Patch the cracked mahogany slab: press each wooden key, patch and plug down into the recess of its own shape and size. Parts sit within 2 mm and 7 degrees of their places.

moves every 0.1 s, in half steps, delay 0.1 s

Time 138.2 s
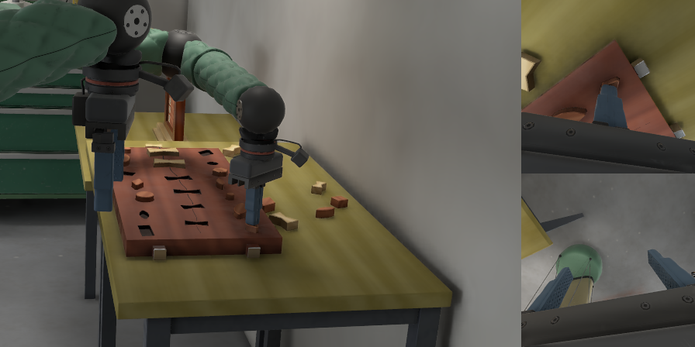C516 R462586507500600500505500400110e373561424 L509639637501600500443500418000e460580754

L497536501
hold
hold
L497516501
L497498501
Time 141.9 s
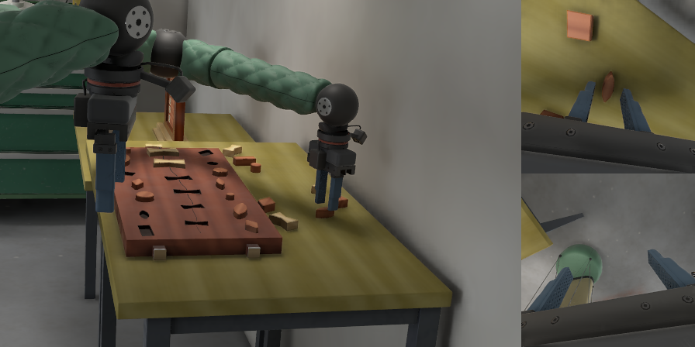C516 R462586507500600500505500400110e373562424 L548645686499600500550500413038e450581767

L499510502
hold
hold
L497496501498500499462
hold
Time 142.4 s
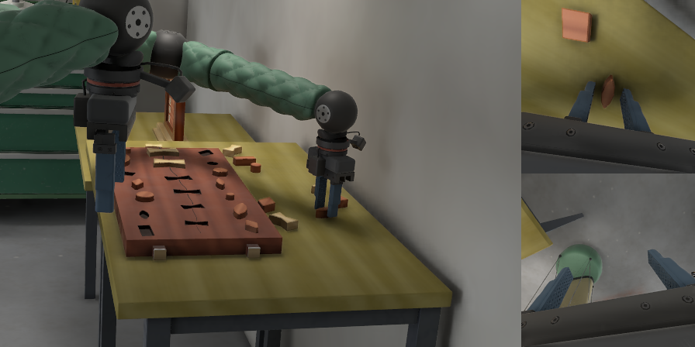C516 R462586507500600500505500400110e372562424 L548648686500600501550500413038e450582767

hold
hold
hold
hold
L498488503
L496478502
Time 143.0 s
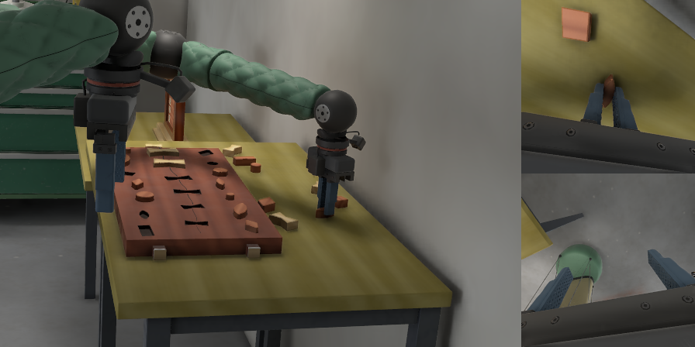C516 R462586507500600500505500400110e372562424 L548647686500600500550500413015e450582767

L489462498500508500500
L481452494500518500500
L466444487500530500500
L448446482500536500500
L436452475500540500500e490482513
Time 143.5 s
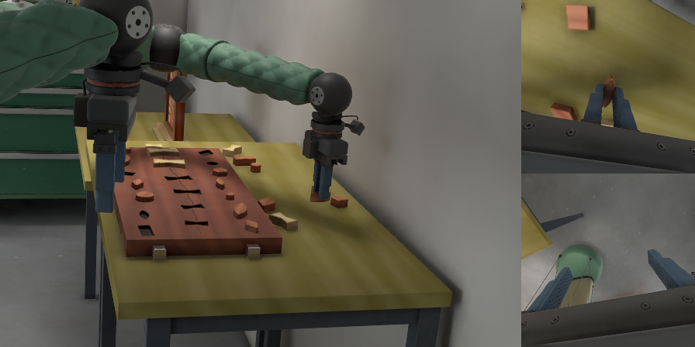C516 R462586507500600500505500400110e372562424 L543637684501600500536500407015e449578769

L430464474499540502500e491484511
L426474469501542503500e492490509
L425482471502540501500e493496508
L424488468500540500500e494498506
L421492469499540502500
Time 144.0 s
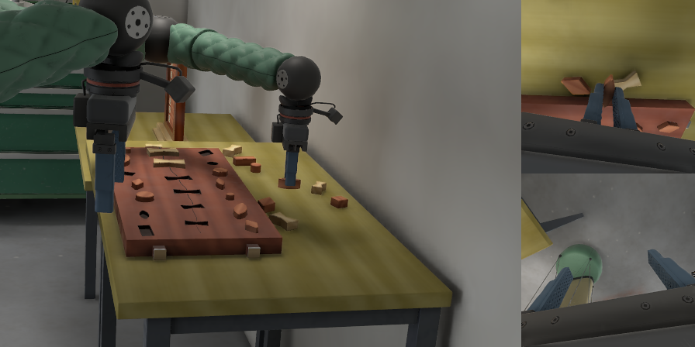C516 R462586507500600500505500400110e372562424 L525630676501600501501501400015e445574774

L421496469499540502500
L423498470500540500500
L423498470500542500500
L423498470499540502500e500498500
L421498469499540502500
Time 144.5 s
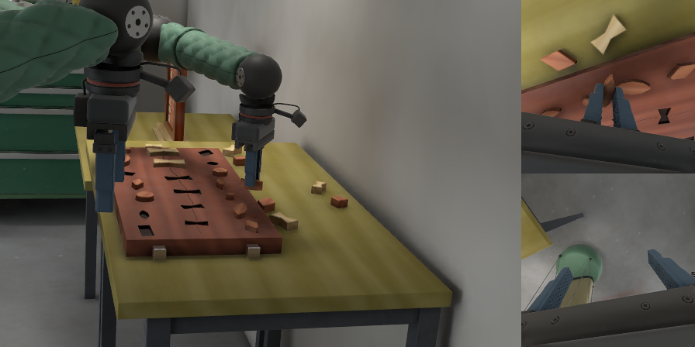C516 R462586507500600500505500400110e373562424 L506629668501600500465501406015e442574777

L421498469500540500500
L421498469500542500500
L421498469499542502500
L423498470499540502500
L423498470500540500500
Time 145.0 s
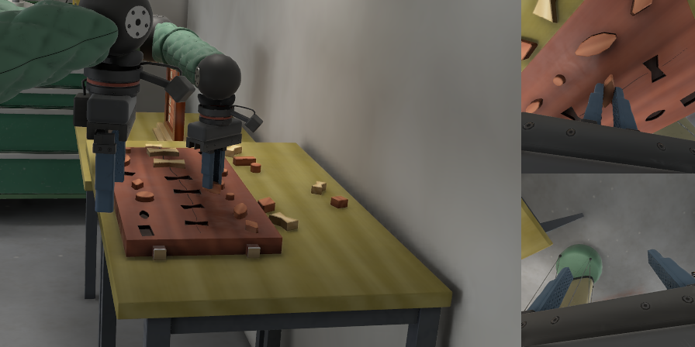C516 R462586507500600500505500400110e373562424 L486629659500600500434500425015e441574777

L421500469500540500500e513500485
L423500470500540500500
L423502470499540502500
L423506470499540502500
L434506474500538500500
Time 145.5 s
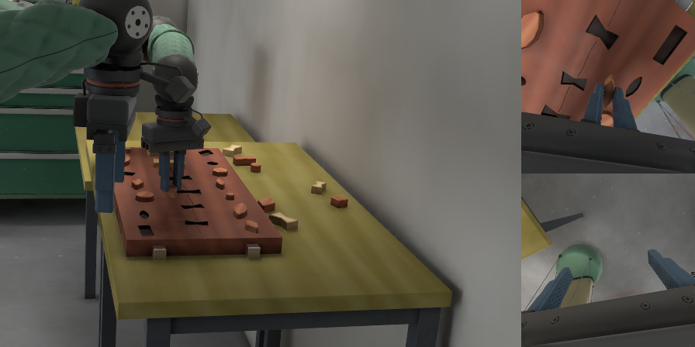C516 R462586507500600500505500400110e373562424 L466630651500600500412500453015e443575775

L451506481500536500500
L466508487500528500500
L481506494500518500500
L489504498
hold
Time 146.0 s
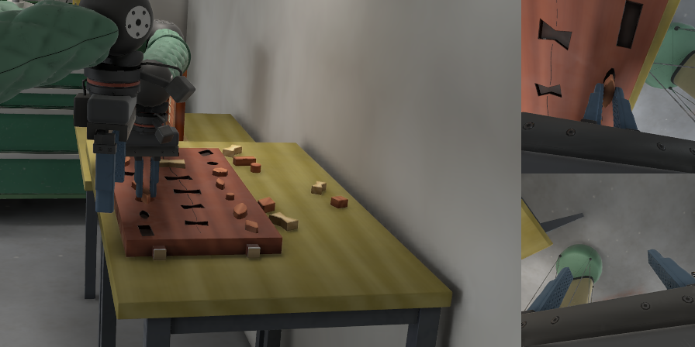C516 R462586507500600500505500400110e373562424 L457632647501600500403501476015e446577772

hold
hold
L497510501
L497524501e502512497
L499530502e502510497
L499524502e501512498
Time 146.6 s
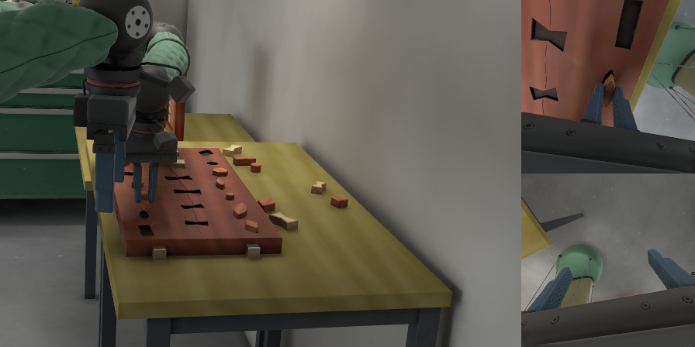C516 R462586507500600500505500400110e373562424 L457636647500600500403500476015e446578772

L499518502
L496518502
L498522503
L499528502
L499534502
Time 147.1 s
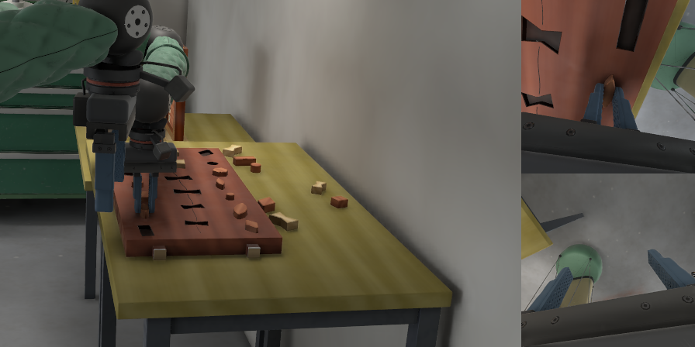C516 R462586507500600500505500400110e373562424 L457640647501600500403501476015e446581772

L499534502
L499532502
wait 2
L496532502499500502500
hold
L496528502
